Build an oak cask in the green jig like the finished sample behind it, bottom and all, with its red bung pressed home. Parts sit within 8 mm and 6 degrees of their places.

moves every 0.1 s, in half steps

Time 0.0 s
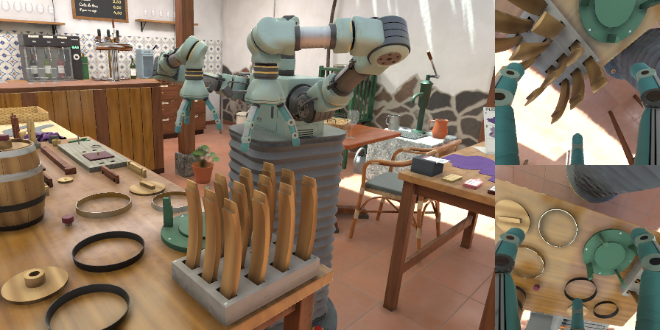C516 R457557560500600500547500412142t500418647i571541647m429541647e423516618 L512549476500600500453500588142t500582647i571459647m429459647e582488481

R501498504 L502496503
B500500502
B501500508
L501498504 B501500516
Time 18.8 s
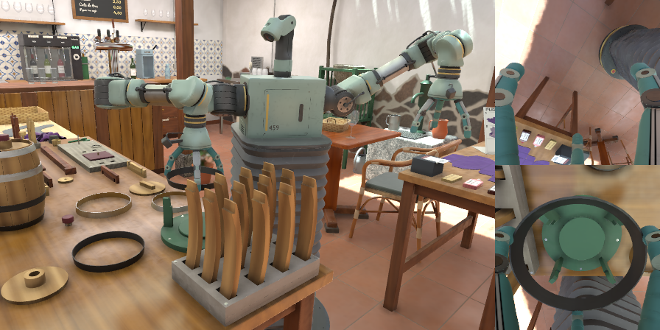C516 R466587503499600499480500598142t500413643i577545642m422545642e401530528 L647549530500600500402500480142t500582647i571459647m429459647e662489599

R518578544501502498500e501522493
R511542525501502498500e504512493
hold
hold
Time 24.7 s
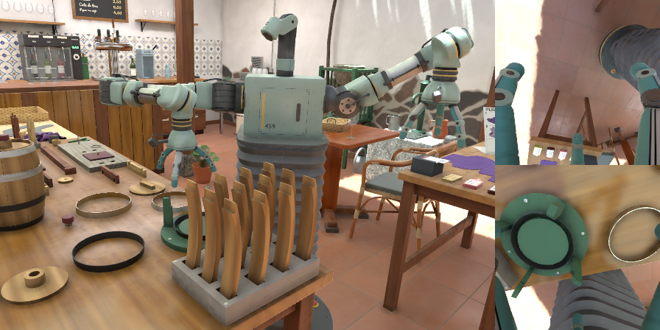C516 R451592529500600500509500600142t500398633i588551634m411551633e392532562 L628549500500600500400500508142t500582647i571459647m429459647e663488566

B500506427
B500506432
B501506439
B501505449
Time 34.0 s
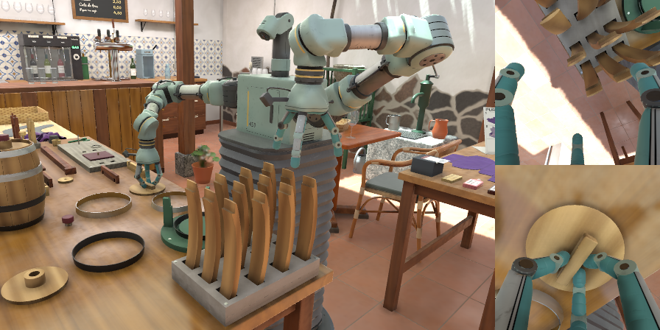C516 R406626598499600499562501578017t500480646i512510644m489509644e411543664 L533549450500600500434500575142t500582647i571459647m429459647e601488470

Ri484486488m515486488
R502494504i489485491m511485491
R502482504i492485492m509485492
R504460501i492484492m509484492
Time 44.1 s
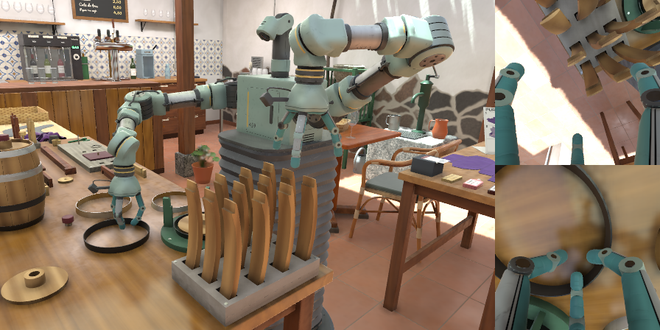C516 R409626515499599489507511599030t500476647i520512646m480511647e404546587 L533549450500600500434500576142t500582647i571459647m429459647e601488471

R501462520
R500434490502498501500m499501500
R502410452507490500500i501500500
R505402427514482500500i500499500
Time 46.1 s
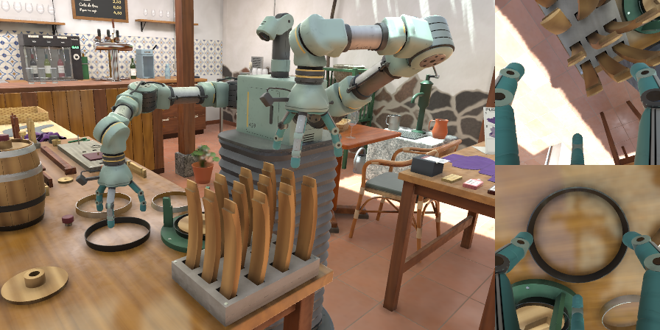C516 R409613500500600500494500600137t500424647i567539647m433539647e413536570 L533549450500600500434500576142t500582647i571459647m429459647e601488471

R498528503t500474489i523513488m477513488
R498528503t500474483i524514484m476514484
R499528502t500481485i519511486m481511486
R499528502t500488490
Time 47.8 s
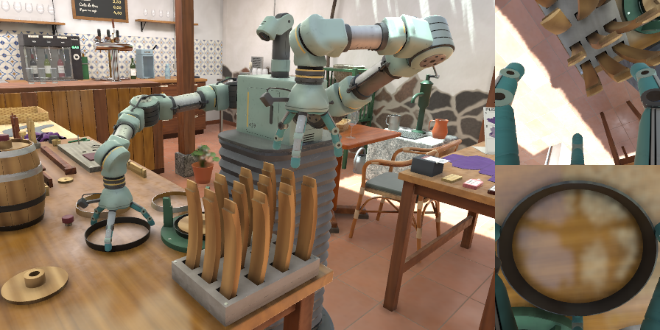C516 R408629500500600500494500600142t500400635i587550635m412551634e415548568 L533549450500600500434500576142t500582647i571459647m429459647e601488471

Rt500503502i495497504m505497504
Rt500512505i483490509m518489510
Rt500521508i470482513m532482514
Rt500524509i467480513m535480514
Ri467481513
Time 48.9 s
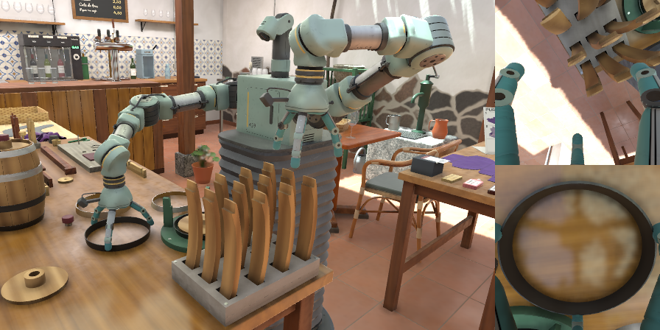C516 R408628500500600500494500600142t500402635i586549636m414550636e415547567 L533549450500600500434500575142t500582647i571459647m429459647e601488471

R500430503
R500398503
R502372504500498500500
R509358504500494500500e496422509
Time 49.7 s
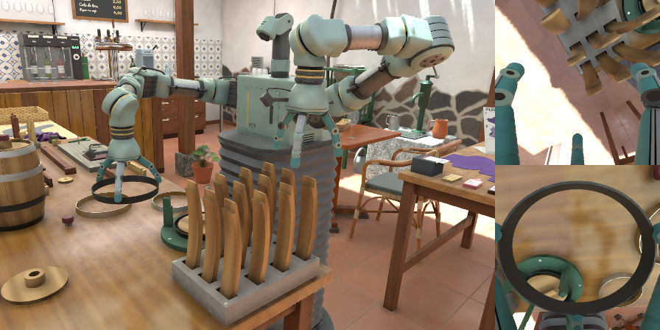C516 R416593501500600499489501599142t500402635i586549636m414550636e412525572 L533549450500600500434500576142t500582647i571459647m429459647e601488471

R642492524501494498500
R646508525501494498500
R648514523501492498500
R648514523
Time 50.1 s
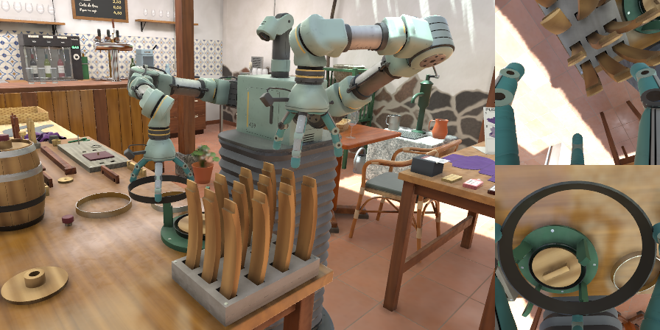C516 R440594505500600500485500599142t500402635i586549636m414550636e414524569 L533549450500600500434500575142t500582647i571459647m429459647e601488471

R646514525500494500500
R633514523498494499500
R613510521498494499500
R578506514
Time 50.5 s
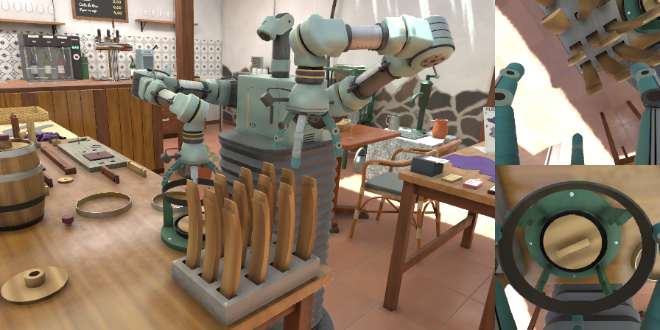C516 R466597508500600499481501598142t500402635i586549636m414550636e419526562 L533549450500600500434500575142t500582647i571459647m429459647e601488471

R542502510
R515500506
hold
hold
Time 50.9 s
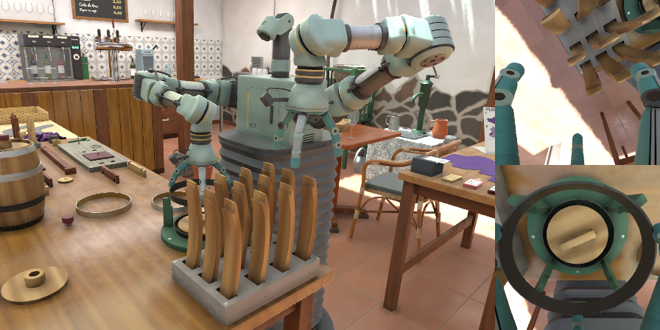C516 R469597509500600499481501598142t500402635i586549636m414550636e421526559 L533549450500600500434500576142t500582647i571459647m429459647e601488471

R500496503i468482513m534479514
R500500503
R500516503
R499538502
R499552502
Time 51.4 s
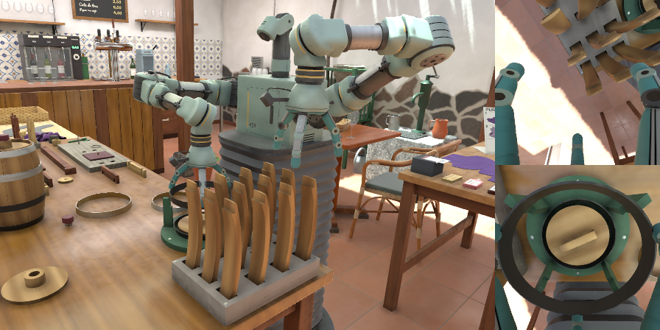C516 R469599509500600499481501598142t500401635i585549636m414549636e421528559 L533549450500600500434500576142t500582647i571459647m429459647e601488471

R499552504
R500536503500500500500
hold
hold
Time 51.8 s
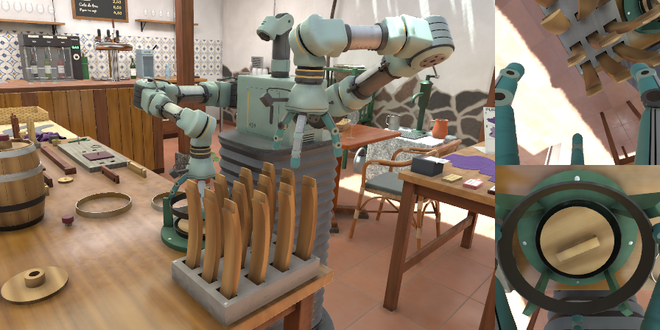C516 R469607509500600500481500598142t500401635i585549636m414549636e421533558 L533549450500600500434500575142t500582647i571459647m429459647e601488471

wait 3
Rt499524510i469482512m534480513
L502496504
L507496505
L509494504500498503500
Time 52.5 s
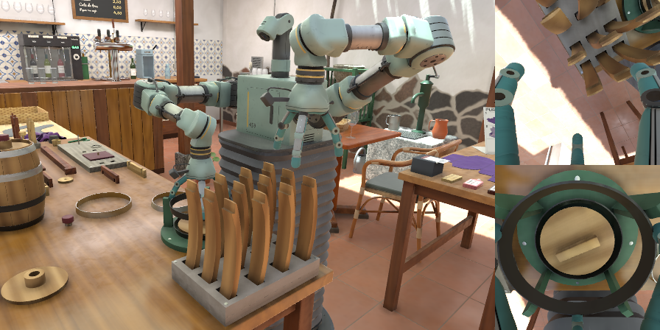C516 R469608509500600500481500598142t500401635i586549636m414549636e421533558 L534548450500600500434500575142t500582647i571459647m429459647e601488471

L515494503500496503500
L519494504501494506500
L523494506501494506500
L523494506501494508500e528514510
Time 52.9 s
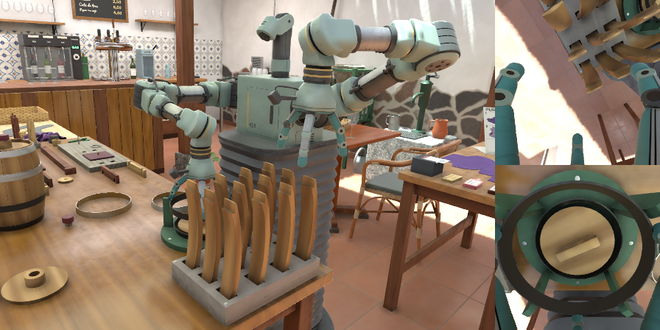C516 R469608509500600500481500598142t500401635i586549636m414549636e421533558 L537548450497600501432497573142t500582647i571459647m429459647e605491472

L525494506501494508500
L527494507503494510500
L529496511503494510500
L529496511505494511500
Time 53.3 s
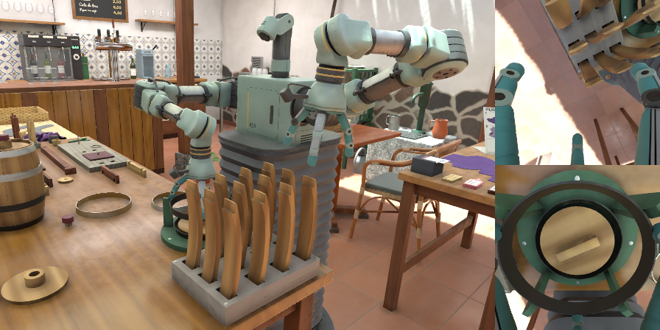C516 R469608509500600500481500598142t500401635i586549636m414549636e421533558 L540547451491600502430492571142t500582647i571459647m429459647e612495474

L528500512505496511500
L524502514505496513500e537542506
L522504518505498513500
L518506520507498515500
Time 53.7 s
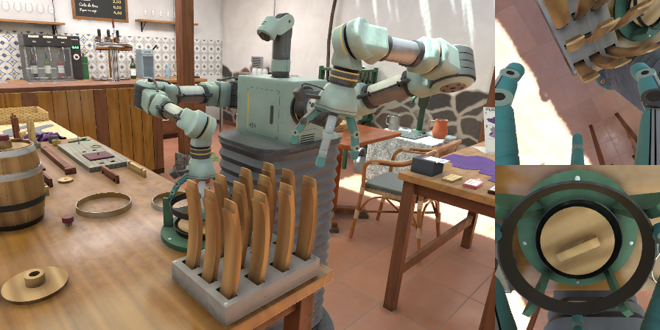C516 R469608509500600500481500598142t500401635i586549636m414549636e421533558 L545548453483598505429484569142t500582647i571459647m429459647e619502475

L514506522507500515500
L507508525508502516500e523560494
L500508524508504516500e517562490
L494508525508508516500e507566483
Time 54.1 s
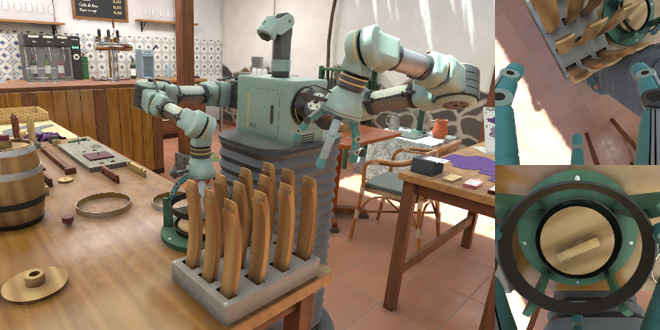C516 R469608509500600500481500598142t500401635i586549636m414549636e421533558 L546550457473596510432474569142t500582647i571459647m429459647e624512475

L489508526507510515500e502568480
L484506530507512515500e494564477
L477504530504514515500e491564474
L473500532502516514500e482558470
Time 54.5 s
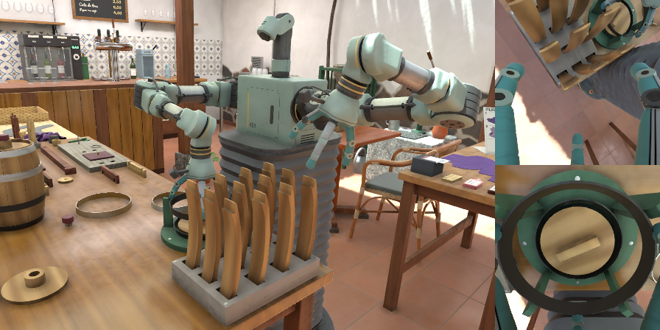C516 R469608509500600500481500598142t500401635i586549636m414549636e421533558 L543551461467593515439466571142t500582647i571459647m429459647e624523472

L470498533501520513500e471552465
L466494535500520510500e466546461
L463490535499522509500e459538461
L463486535497522508500e456528462
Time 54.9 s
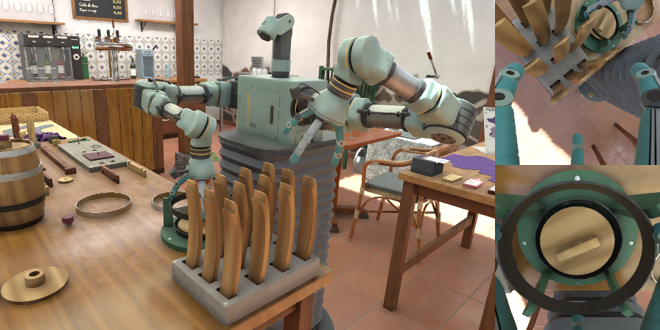C516 R469608509500600500481500598142t500401635i586549636m414549636e421533558 L536551467462590520451462579142t500582647i571459647m429459647e620531467

L463482535494524508500e452522464
L464480534491524506500
Rt499525510i470482512m534479513 L466478535490524503500
L469476534489522502500
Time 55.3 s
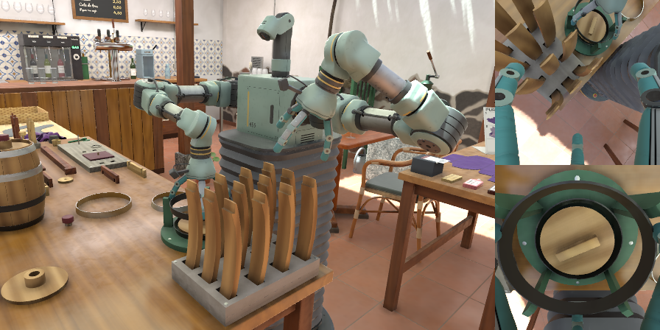C516 R469608509500600500481500598142t500401635i586549636m414549636e421533558 L530548472463590521464465586142t500582647i571459647m429459647e610535460

L471474534487520501500
L474472533486520500500
L478472531484520498500
L481472531484518498500
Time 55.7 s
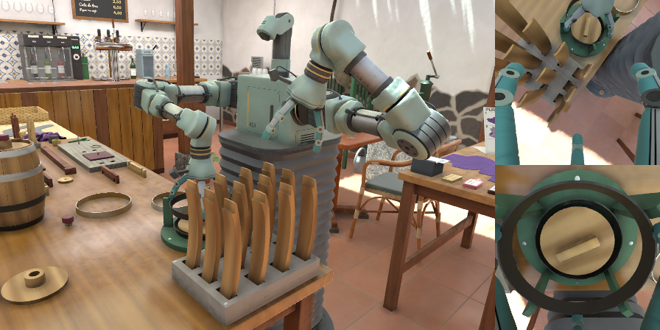C516 R469608509500600500481500598142t500401635i586549636m414549636e421533558 L526544476465592518475473593142t500582647i571459647m429459647e598536453

L485474528483516496500e477448494
L486474527483514496500e517412514
L491474523483512496500e521410519
L494472523482510497500e505426513
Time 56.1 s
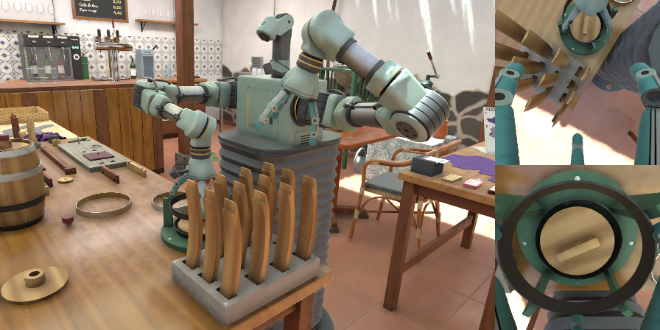C516 R469608509500600500481500598142t500401635i586549635m414549636e421533558 L524540480469594511482482597142t500582647i571459647m429459647e595526453

L495474521482510497500e491446506
L495480518485508497500e484462501
L495482514488506496500e484468501
L498484513490504498500e486472502
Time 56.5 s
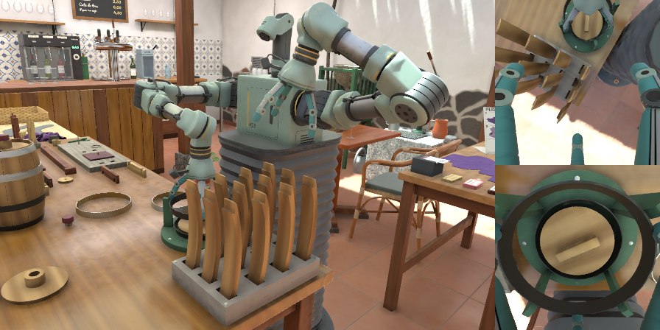C516 R469608509500600500481500598142t500401635i586549635m414549636e421533558 L523537482471596505486491599142t500582647i571459647m429459647e593518454

L499484512490504498500e489476502
L502488511491504499500e493482503
L500490510494502498500
L500492507496502499500
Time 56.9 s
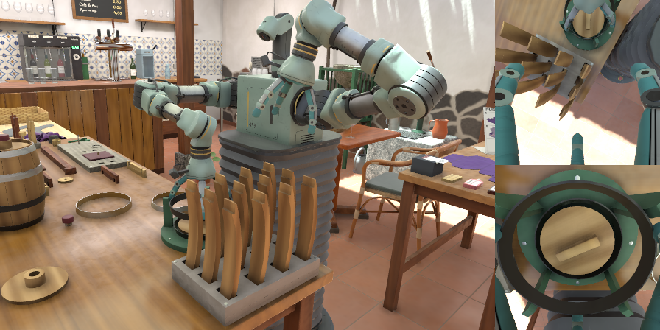C516 R469608509500600500481500598142t500401635i586549635m414549636e421533558 L523535483472596501488496599142t500582647i571459647m429459647e592514454

hold
L499496504498500499500
hold
hold
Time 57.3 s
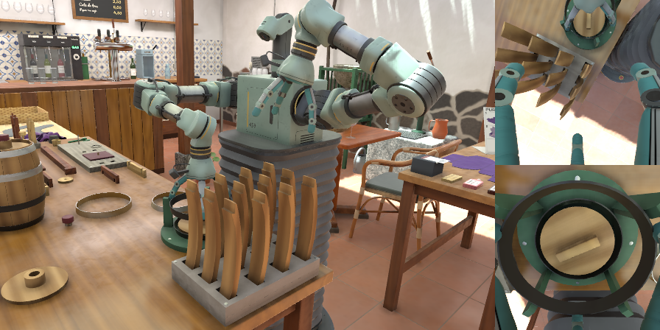C516 R469608509500600500481500598142t500401635i586549635m414549636e421533558 L523535483473596500488497599142t500582647i571459647m429459647e591513454

hold
hold
hold
L501496506
L501494508
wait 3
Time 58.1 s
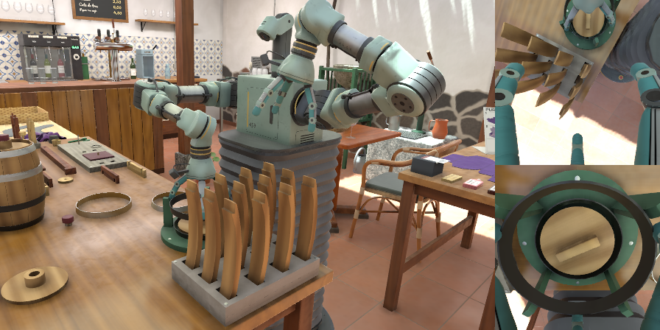C516 R469608509500600500481500598142t500401635i586549635m414549636e421533558 L523534484473596500488497599142t500582647i571459647m429459647e591513454

Rt499522510i473485512m530481513 L490510500500472497500t500498500i498501500m502501500
Rt499510505i488493507m513492508 L481524496499442492500t500490500i491505500m509505500
R500488503t500500499i501500500m499500500 L470534494499418487500t500488500i490506500m510506500
R498476503t500498499i502501499m499501499 L467536494500408486500t500489500i490506500m510506500
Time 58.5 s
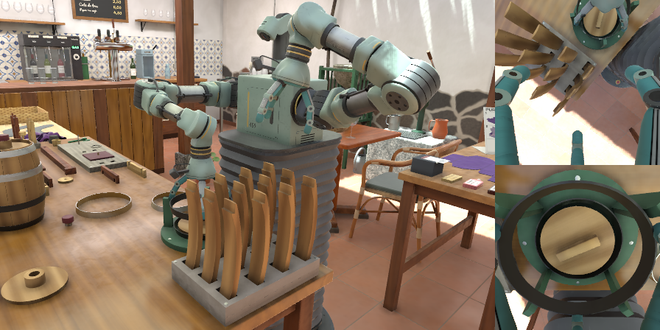C516 R469607509500600500481500598142t500400634i587549635m413550635e421533558 L521538483477597493462498593130t500573647i563464647m437464647e586511453

R493448510t500497498i503501498m498501498 L466536493502406487500t500493500i491505500m509505500
R485430521t500496496i504502497m496502497 L467538491502404487500t500494500i490506500m510506500
R460436550t500492493i508505494m491505493 L467538491504404488500t500495500i490506500m510506500
R434458583e442474586 L469538493505404489500t500494500i490505500m510505500
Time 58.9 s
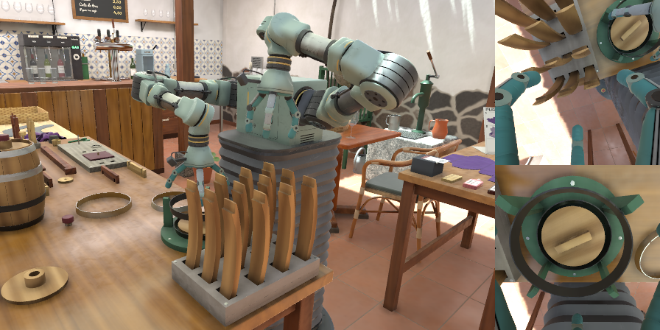C516 R466598512500600499481501598142t500395630i591552632m409552632e419526562 L515545480492599486419502558106t500564647i552470647m448470647e573509451

R411480606e426492616 L467536491507406490500t500493500i490506500m510506500
R403490617m498502498 L467538491509406491500t500492500i490506500m510506500
R403492617 L468538490510406492500t500492500i490506500m510506500
R404494616 L469538488512404494500t500491500i490506500m510506500
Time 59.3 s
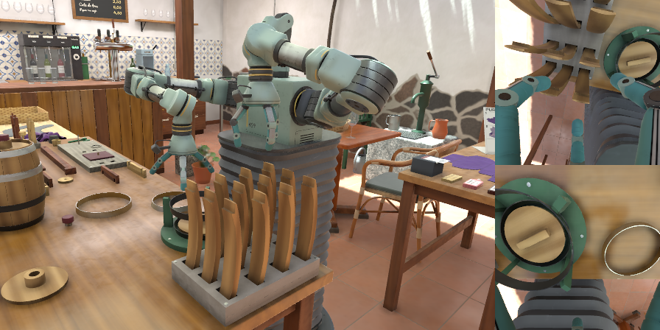C516 R450596530500600499481501598142t500392627i596555629m405555629e406525584 L510552479505599490400505506082t500555647i540477647m460477647e564512449

R404494616 L470538487512404494500t500491500i490506500m510506500
R404494616503500500500 L472538488512406496500t500491500i489506500m511506500
R404494616 L472536490511412498500t500488500i489506500m511506500
R409494612 L477530491510424500500t500488500i490506500m510506500
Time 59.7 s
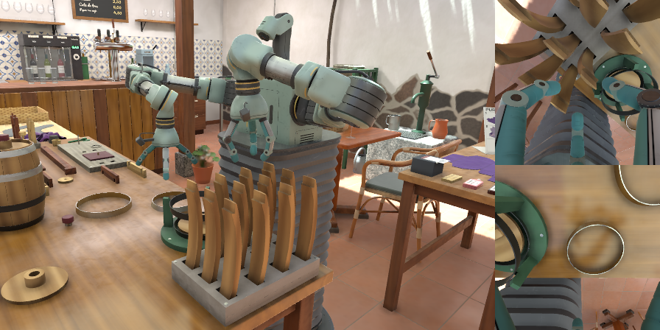C516 R436595547500600500481501598142t500392627i596555629m405555629e400524610 L505558477510600501409509459059t500545647i529483647m471483647e560521447

R422494597 L485520494506448499500t500487500i495503500m505503500
R440494575 L494508498503474500500t500487500i496502500m504502500
R463496545 Lt500495499i493504498m507504498
Lt500485494i479512490m521512490
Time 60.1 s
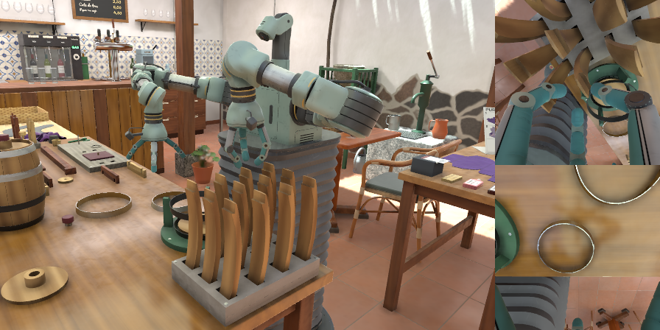C516 R422594563501600500481500598142t500392627i596555629m405555629e400524629 L503561476509599508425512435035t500528647i521488647m479488647e559525446

Lt500495498i495503498m505503498
Lt500486495i488507493m512507493
Lt500504503i512493505m488493505
hold
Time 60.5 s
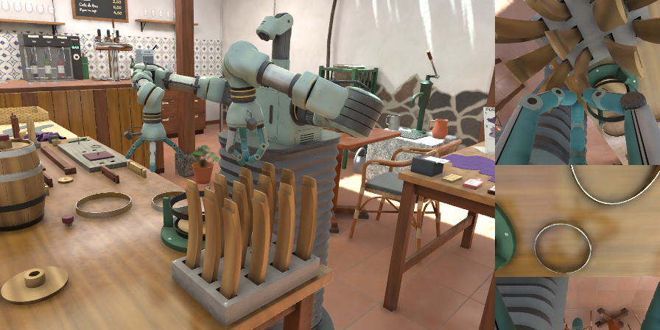C516 R421594564501600500481500598142t500392627i596555629m405555629e400524630 L503561476509599508425512435010t500517643i509494642m491495642e559525446

hold
hold
hold
L503498500
hold
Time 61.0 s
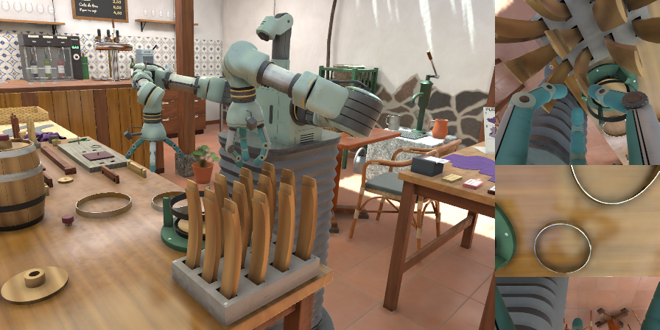C516 R421594564500600500481500598142t500392627i596555629m405555629e400524630 L503561476509599508425512435033t500525646i521488647m479488647e559525446

hold
hold
L502512501t500496500i496502500m504502500
L502526501500498500500t500495500i496503500m504503500
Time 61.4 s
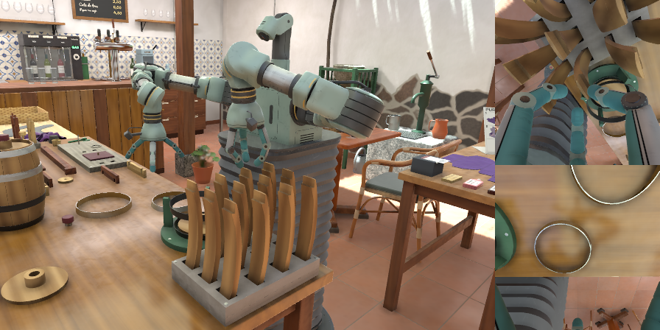C516 R421594564500600500481500598142t500392627i596555629m405555629e400524630 L503562475509599508425512435032t500524646i521488647m479488647e559525446

L502536501t500495500i495503500m505503500
L502534501500498503500t500495500i495503500m505503500
L502522501t500495500i495503500m505503500
Lt500495500i495503500m505503500
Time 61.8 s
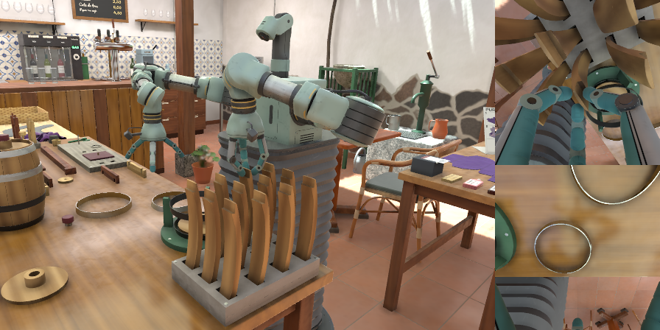C516 R421594564501600500481500598142t500392627i596555629m405555629e400524630 L503568475508599508426511434017t500516647i514492647m486492647e560529446

L502502504500500500500t500495500i495503500m505503500
Lt500495500i495503500m505503500
Lt500501500i495503500m505503500
Lt500498499i498501499m502501499
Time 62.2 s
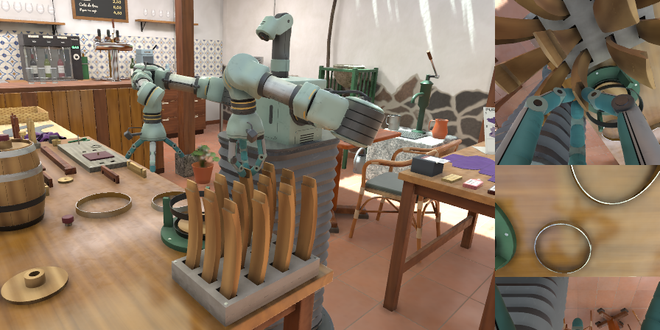C516 R421594564501600500481500598142t500392627i596555629m405555629e400524630 L503568475508599508426511434010t500515648i510494648m490494648e560530445

Lt500489495i489507493m511507493
Lt500481490i481512486m519512486
L502498501t500476486i477515481m523515481
Lt500477487
hold
Lm521514482
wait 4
L503490502
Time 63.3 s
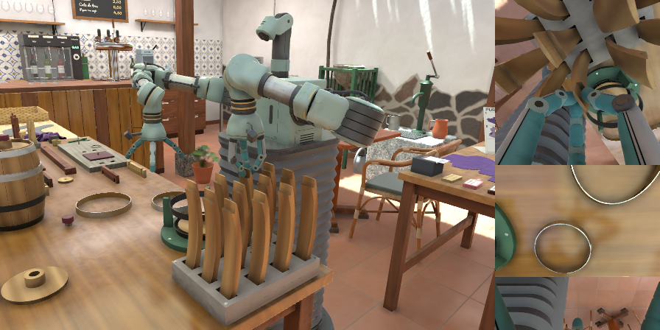C516 R421594564500600500481500598142t500392627i596555629m405555629e400524630 L503568475508599508426511434004t500514647i505495645m495495645e560530445

L503482502
L502474501
L502466501
L502440501
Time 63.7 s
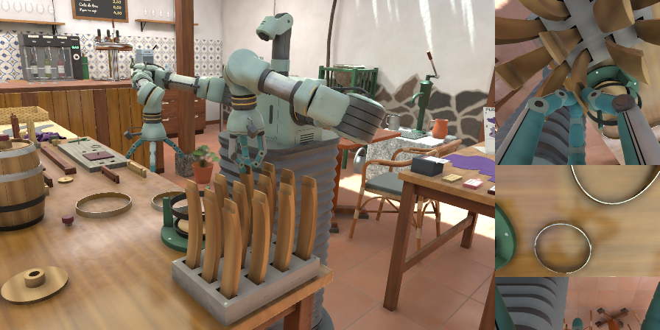C516 R421594564500600500481500598142t500392627i596555629m405555629e400524630 L503566475508599508426511434003t500515647i505495645m495495645e560527446

L500410503
L497380508500496500500
L487366518500488500500e479394527
L463382542500464500500e452404530
